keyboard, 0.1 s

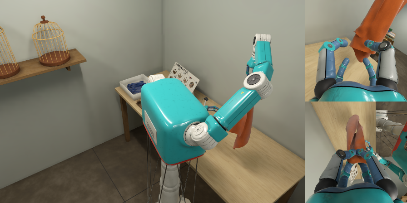R 530 657 1100, 0 100 0, -92 0 40, 1, tips 0 -8 123, 7 0 125, 0 6 125, -7 0 124. L 423 1010 1215, 94 10 -33, -5 -91 -41, 54, tips 0 34 123, 34 0 123, 0 -34 123, -34 0 123. Base. Camera 1353, -1 59 81, 100 2 0

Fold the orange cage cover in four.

R> e3 x1 L> d2 r1 s1 i3 l1
